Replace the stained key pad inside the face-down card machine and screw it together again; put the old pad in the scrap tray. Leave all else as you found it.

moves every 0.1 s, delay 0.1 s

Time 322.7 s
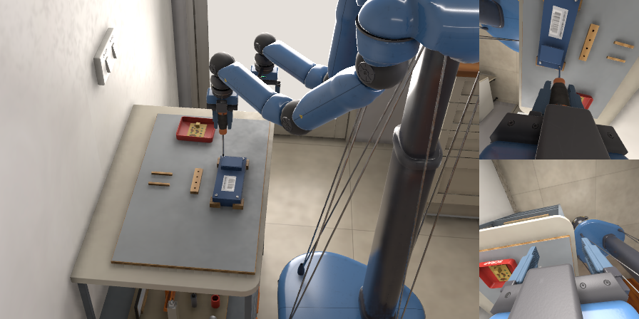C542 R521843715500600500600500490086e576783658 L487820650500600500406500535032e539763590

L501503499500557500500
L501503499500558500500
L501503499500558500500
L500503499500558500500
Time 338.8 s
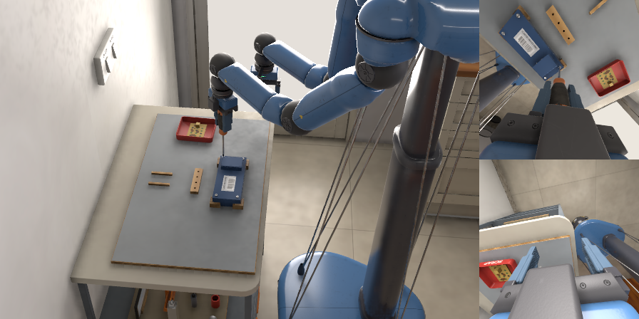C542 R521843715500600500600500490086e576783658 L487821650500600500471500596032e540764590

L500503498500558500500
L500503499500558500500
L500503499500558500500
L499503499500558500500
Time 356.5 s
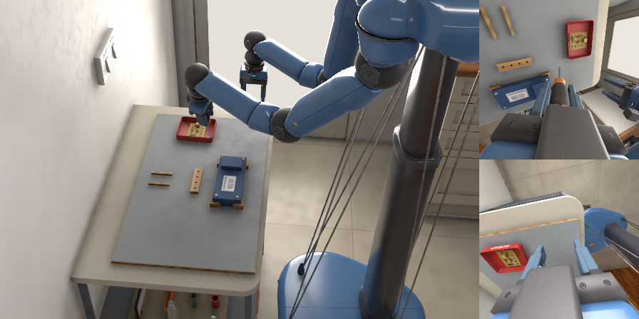C542 R507837704498599485600500490056e569782663 L472814652507592538550464579032e531764581

R458481465486500501500 L488504501511525510500
R458481465486500502500 L488503501511525511500
R458482465485500502500 L487503501511523514500
R458481465485500502500 L486504501512522517500
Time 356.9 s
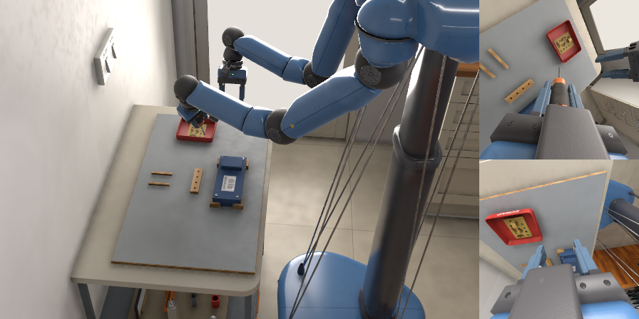C542 R489830689497593465600500490056e557780668 L466816652510586550580463547032e528762579

R458481465486500501500 L487505501512521518500
R458481466486500501500 L487505500511521518500
R458480466485501502500 L487505501511521518500
R461481468486501502500 L487506501511520517500
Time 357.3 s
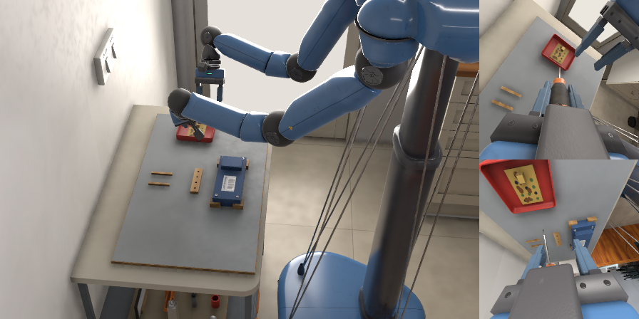C542 R470821674495584445600499491056e543774672 L460818653506578563598483512032e525761576

R469485475489500502500 L491507500509516513500
R479490483493500501500 L494507500506510509500
R490495492 L498505500503505505500
R498498498 L500501500
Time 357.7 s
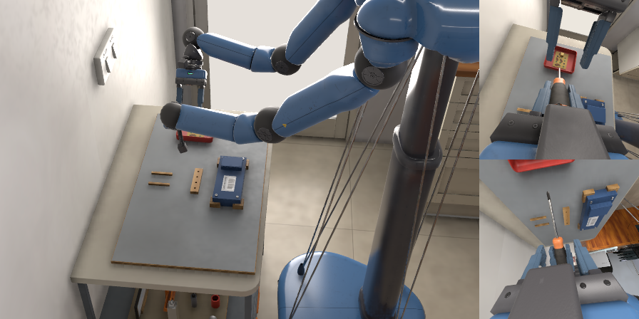C542 R458816664494575434600499491056e535771672 L456822653507571571600500491032e521758576

hold
hold
hold
hold
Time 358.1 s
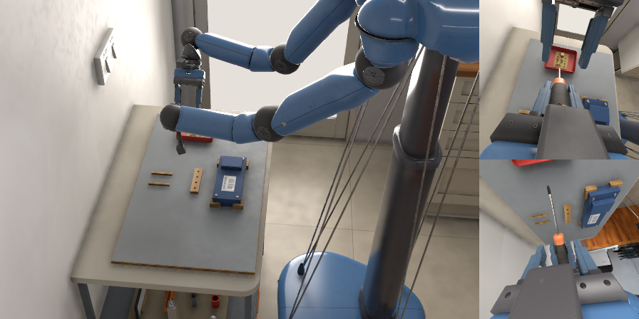C542 R458816664494575434600500490056e536771672 L456822653507570571600500490032e520758576

R499506495
R499513489
R499517485
R499517483
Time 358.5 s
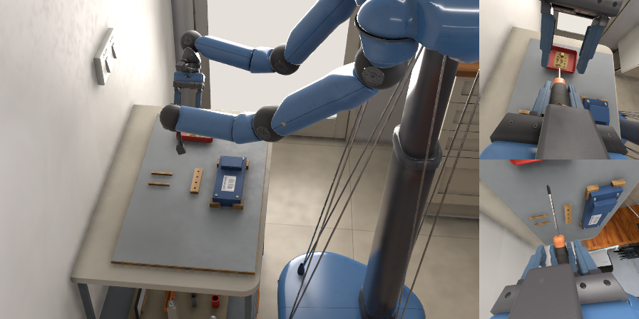C542 R457821660494575434600500490056e536771671 L456822653507571571600500490032e520758576

R499515485
R499512489
R500507494
hold
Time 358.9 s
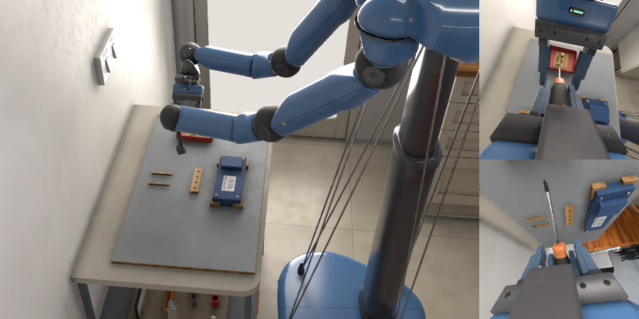C542 R456826655494575434600500490056e536771669 L456822653507570571600500490032e520758576

hold
R500499500500500500460
R500500500500500500460
R500500500500500500460
hold
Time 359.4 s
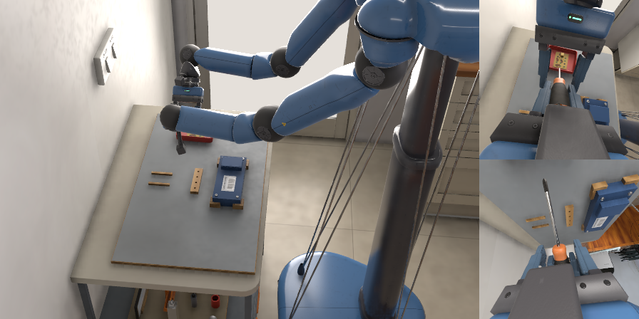C542 R457826655494575434600500490048e536771669 L456822653507571571600500490032e520758576

R500499500500500501460
R501499500500500501466
hold
R501500500500500500500
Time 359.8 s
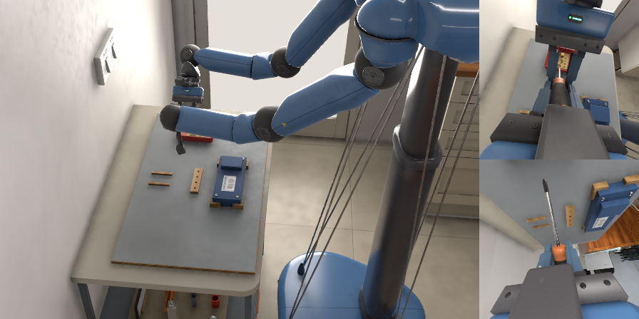C542 R457826655493575434600500490026e536772669 L456822653507570571599500490032e521758576

hold
hold
L500499500500500500524
R500499500
hold
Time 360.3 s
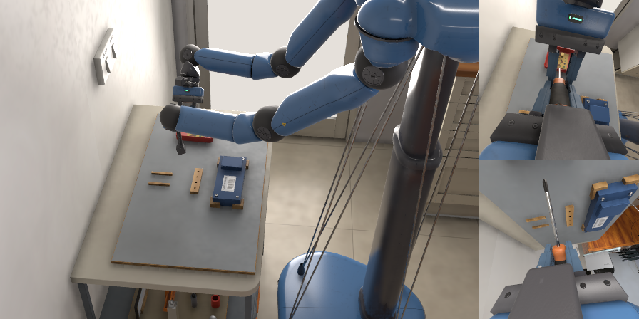C542 R457826655493575434600500490026e536772669 L456822653507570571599500490049e521758576

hold
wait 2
L500499499
L500494494
L499486486
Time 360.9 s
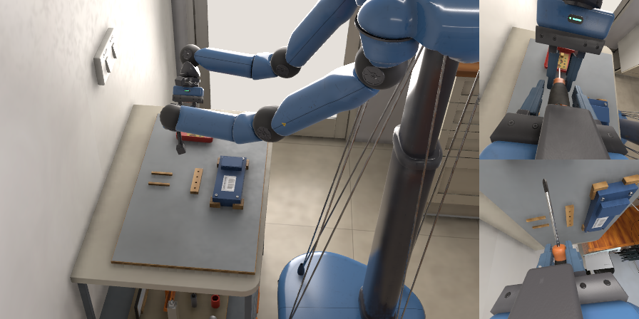C542 R456826655493575434600500490026e536772669 L456820652507571571599500490056e521759576

L498476476
L498468469
L498463468
R500499501501500500500 L498462472
